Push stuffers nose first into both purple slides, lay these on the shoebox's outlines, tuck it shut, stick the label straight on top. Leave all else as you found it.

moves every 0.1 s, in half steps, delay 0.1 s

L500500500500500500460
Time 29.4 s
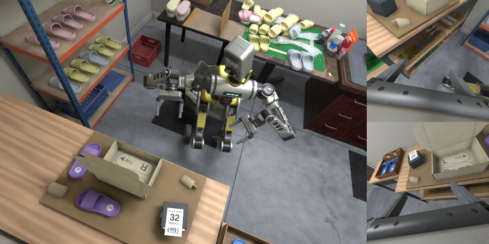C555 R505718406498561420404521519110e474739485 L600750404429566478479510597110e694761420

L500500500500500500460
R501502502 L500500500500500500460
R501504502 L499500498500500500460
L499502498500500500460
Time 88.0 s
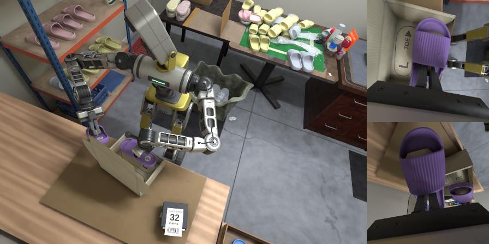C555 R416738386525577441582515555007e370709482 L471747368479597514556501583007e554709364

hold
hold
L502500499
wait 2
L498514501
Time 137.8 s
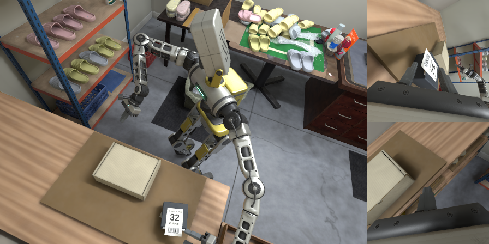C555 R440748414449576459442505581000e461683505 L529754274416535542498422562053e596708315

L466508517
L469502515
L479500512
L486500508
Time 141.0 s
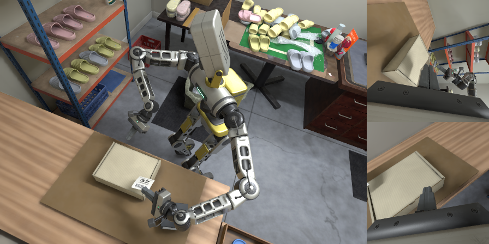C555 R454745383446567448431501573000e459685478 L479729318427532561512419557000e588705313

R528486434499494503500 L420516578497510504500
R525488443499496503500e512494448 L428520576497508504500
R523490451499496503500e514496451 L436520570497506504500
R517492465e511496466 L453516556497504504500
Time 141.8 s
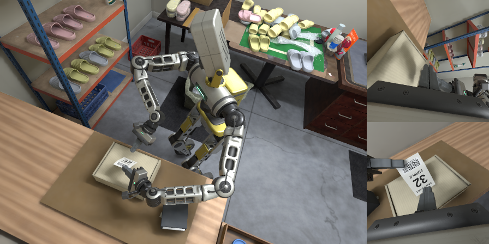C555 R462741365447565445428500570000e463685459 L456735342432531567521421558000e565712316

hold
hold
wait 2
R499500503
hold
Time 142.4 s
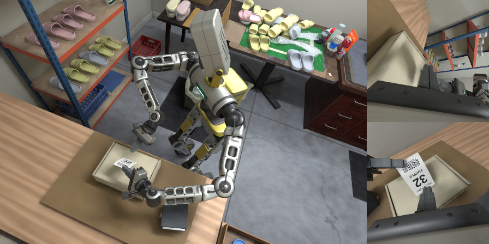C555 R462741365447565445428500570000e463685459 L457735342432531567521421558000e565712316

hold
hold
L497516495
R498502496 L494534489
R499512485 L493546483
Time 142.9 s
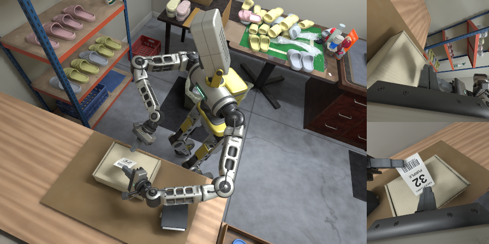C555 R462741366447565445428500570000e463685459 L456736341432531567521421558000e564713317

R496522472 L493550479
R496530463 L493550479500498500500
R493532463498500501500 L493546483
R492532465 L495540487
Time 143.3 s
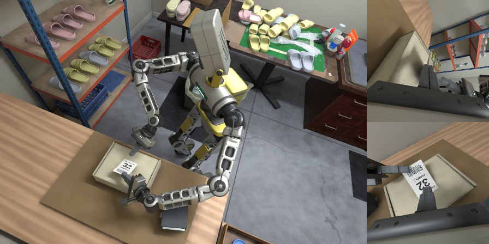C555 R461745360447565445428500570000e465688455 L455747337432531567521421558000e561718319

R492528473 L496534493
R492530482 L497524495
R494534489 L499512498
R499530494 L499504498
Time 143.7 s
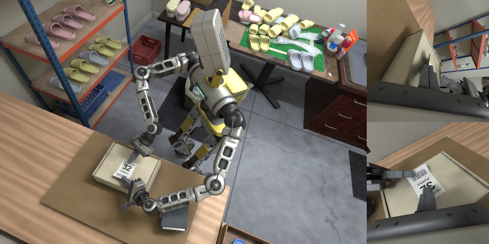C555 R459752354447564445428500570000e467694450 L454754335432531567521421558000e558721322

R501524497e505506493
R500516500e503502496 L500504500498500501500
R500508500 L500504500498500501510
R500508500 L499504498500500500508
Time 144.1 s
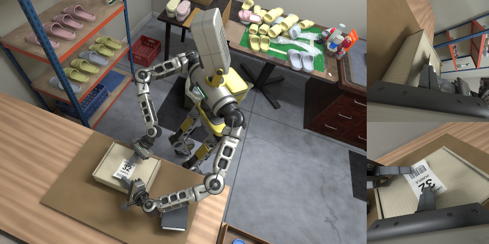C555 R459757353446564445428500570000e468696448 L454754335432531567521421558000e557721322

hold
L500502500
L504500498
L514498488
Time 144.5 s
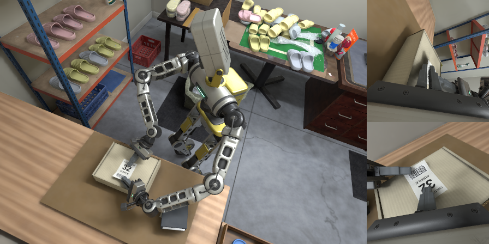C555 R459757353446563444428500570000e468696448 L454754335432530567521421558006e557721322

L527492474
R499504503 L536484462
R496500500 L540478460
R485492485 L534466466
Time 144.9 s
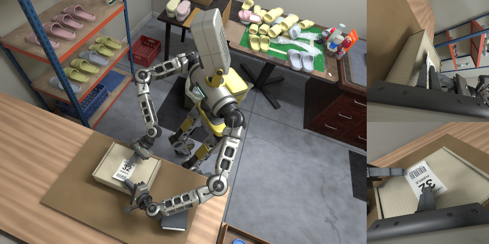C555 R459757353446564444428500570000e468696448 L459753330432531567521421558006e562720320

R477486467 L523454476
R480494459 L513456486
R486508462 L506468494
R492514477 L502484499
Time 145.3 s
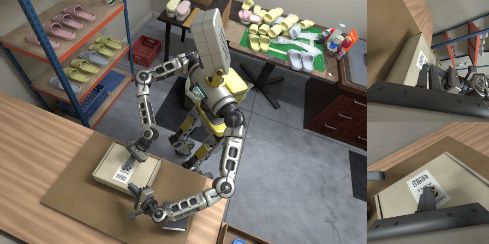C555 R455755348447564445428500570000e470696445 L465744325432531567521421558006e567715317

R496512493
R500504500
R500498496
R490492474
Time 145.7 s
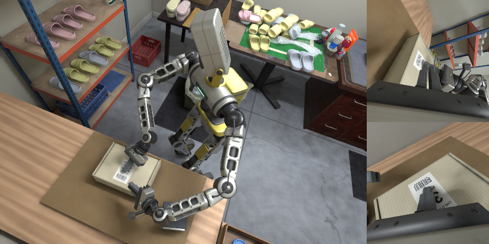C555 R454756345447564445428500570000e472698442 L465742324432531567521421558006e568715316

R483488452 L500500500
R486502458
R491516475
R495516491
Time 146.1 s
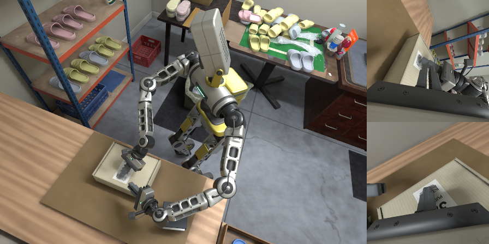C555 R451756337447564445428500570000e477699436 L465742324432530567521421558006e568715316

hold
R498492501 L499500498
R495468503502500499540 L499498498500500500540
R473436508500500500540 L500484500500500500540
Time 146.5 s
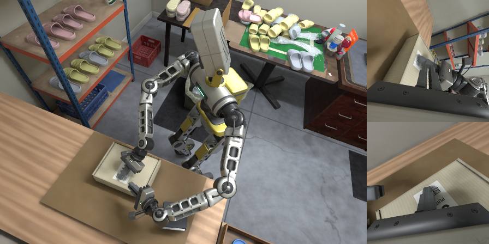C555 R451756336447564445428500569000e478700435 L465742324432531567521421558006e568715316

R454418516500500500540 L501468502500500500540
R446420518500500500519e478450526 L500464500500500500510e502492495
R451434515 L500470500e506484494
R473462508 L500484500e502484495
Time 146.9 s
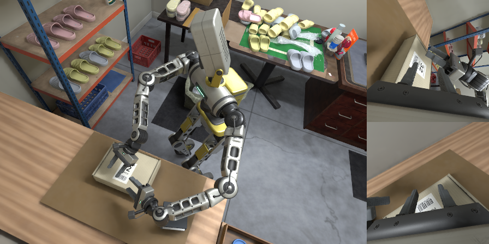C555 R442740338447564445428500569050e474691440 L465737324432531567521421558050e568713316

R490486503
hold
R500500500
L500500500
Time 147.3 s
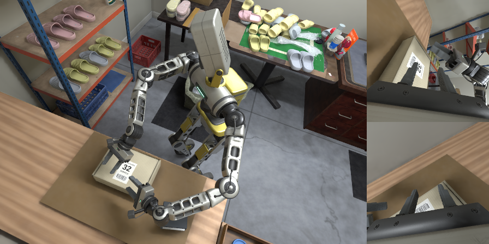C555 R439735340447564445428500569050e473688441 L465735324432531567521421558050e569711315

hold
hold
hold
hold
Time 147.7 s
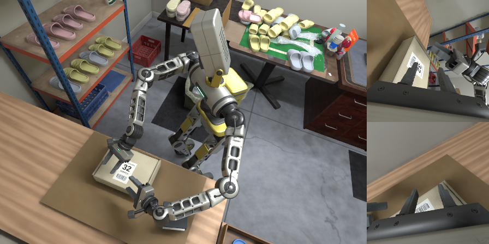C555 R439735340447564445428500569050e473688441 L465735324432530567521421558050e569711315

hold
hold
hold
hold
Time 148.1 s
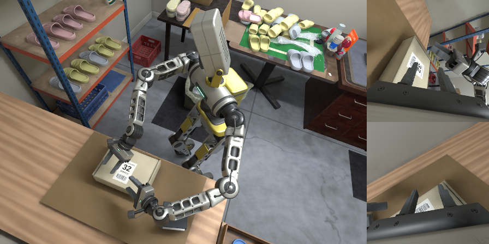C555 R439735340447564445428500569050e473688441 L465735324432530567521421558050e569711315

done
